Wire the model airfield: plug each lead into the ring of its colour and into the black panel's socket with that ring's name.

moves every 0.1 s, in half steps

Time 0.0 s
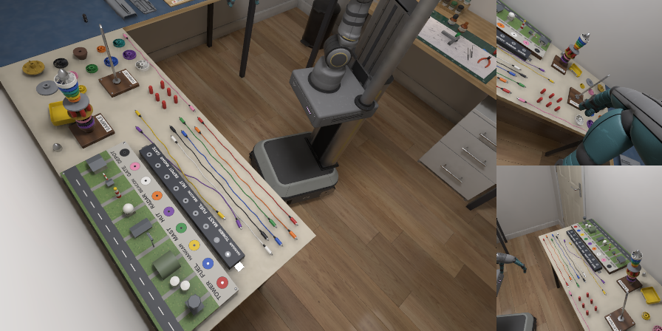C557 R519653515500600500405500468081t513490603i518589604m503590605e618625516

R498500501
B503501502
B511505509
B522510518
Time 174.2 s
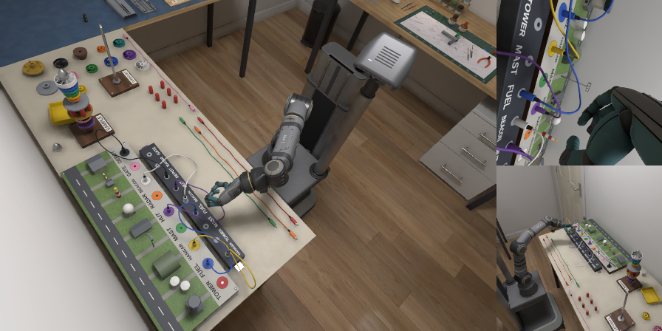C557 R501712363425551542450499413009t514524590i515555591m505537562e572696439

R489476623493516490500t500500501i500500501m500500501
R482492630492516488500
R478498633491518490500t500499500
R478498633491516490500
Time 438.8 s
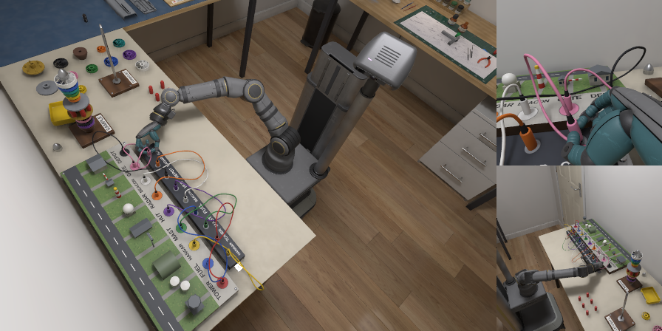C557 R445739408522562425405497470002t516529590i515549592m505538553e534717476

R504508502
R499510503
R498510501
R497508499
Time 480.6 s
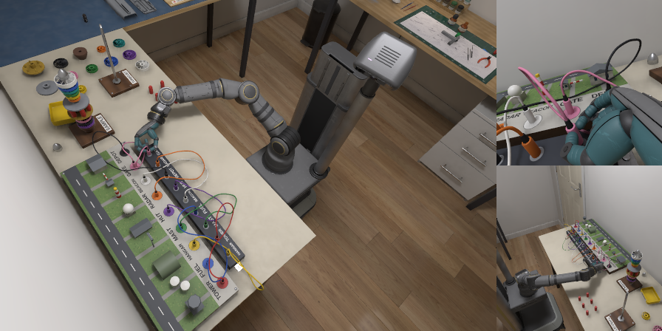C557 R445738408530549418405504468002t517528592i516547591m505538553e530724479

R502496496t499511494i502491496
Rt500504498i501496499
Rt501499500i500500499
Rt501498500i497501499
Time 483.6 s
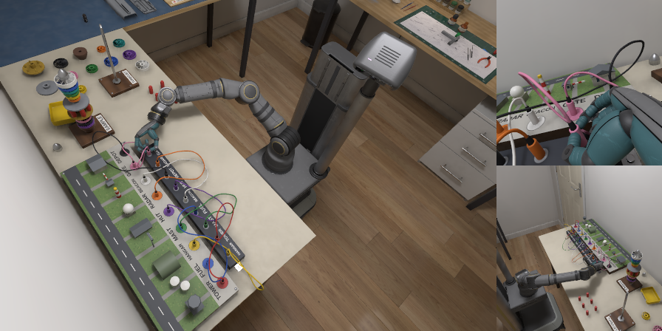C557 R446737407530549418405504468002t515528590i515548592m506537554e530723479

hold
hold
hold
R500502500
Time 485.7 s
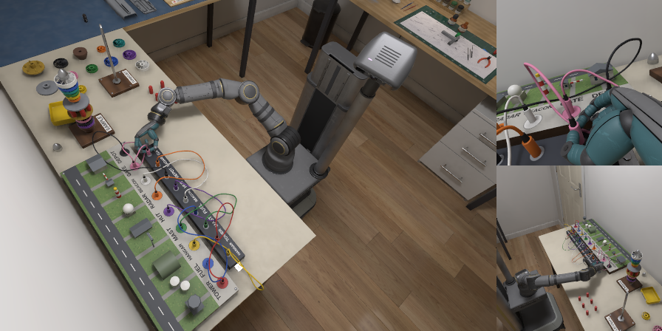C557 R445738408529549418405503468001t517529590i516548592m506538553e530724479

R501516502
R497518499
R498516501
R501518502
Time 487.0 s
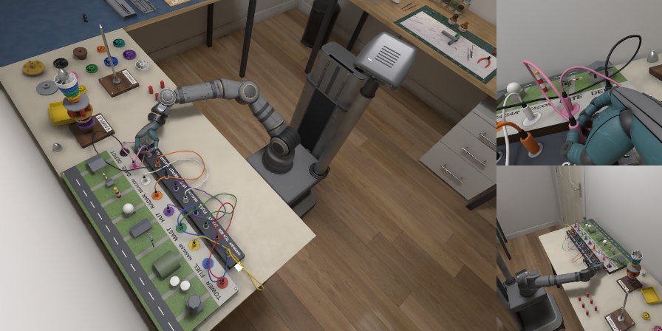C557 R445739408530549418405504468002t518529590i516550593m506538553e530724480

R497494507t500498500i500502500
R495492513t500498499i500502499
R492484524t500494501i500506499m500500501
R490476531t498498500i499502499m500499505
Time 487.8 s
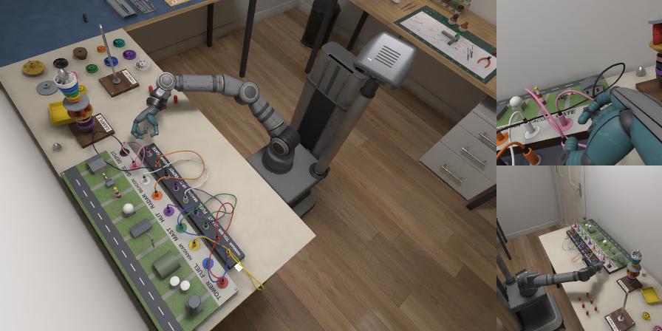C557 R444725417530549418405504468014t515521591i514558592m506537560e530723478

R527394540509496506500t498493501i499506500
R545400542518492512500t500497500i500502500
R561416541526488517500t499493500i499506499m500500501
R571436537532488519500t500498499i500502499
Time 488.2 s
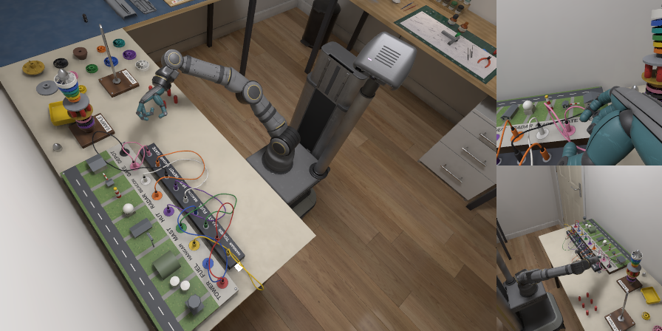C557 R451710423529558424406501465020t514517591i514562592m506537562e532718474

R574452535533486521500t498494500i499507500e552450499
R575462529535486520500t500498500i500502500
R572468529533486521500t499493501i499507502
R570472525532486519500t500497501i500502500
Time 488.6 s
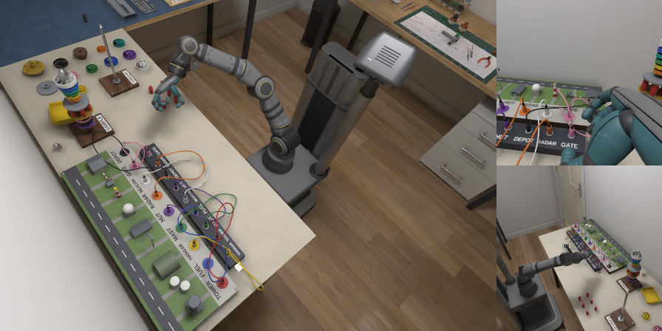C557 R465703430525578442410497457030t513510591i513569592m506537562e542709474

R561476522528488517500t500493504i500507505
R547480516523490513500t500493506i500506506
R528488510514494507500
R514494503507496503500
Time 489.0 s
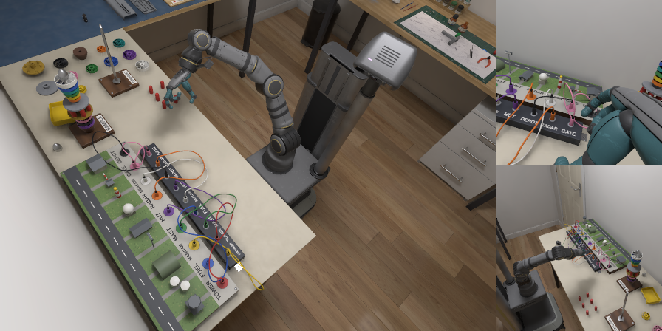C557 R473700433522586454412496452040t513503597i513575598m506537562e550705473

hold
R500500500
hold
hold
hold
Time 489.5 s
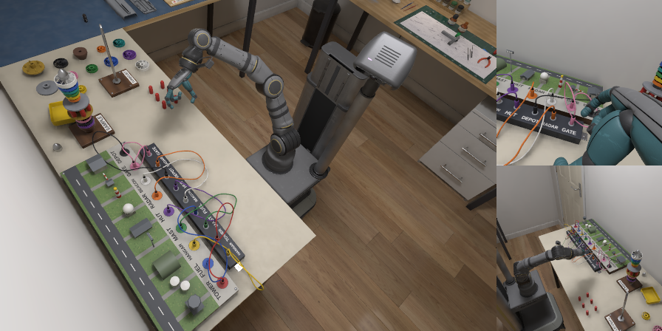C557 R473700434522586455413497451041t513503598i513575598m506537562e550705473

hold
hold
hold
hold
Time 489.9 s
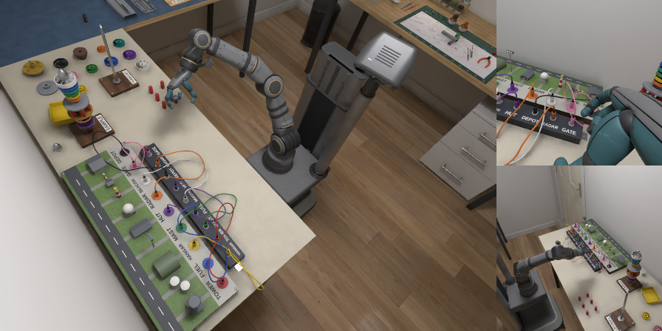C557 R473700434522586455413497451041t513503598i513575598m506537562e550705473

hold
hold
hold
hold
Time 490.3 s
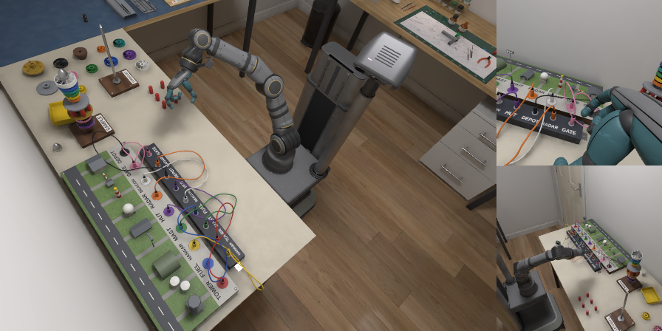C557 R473700434522586455413497451041t513503598i513575598m506537562e550705473

done
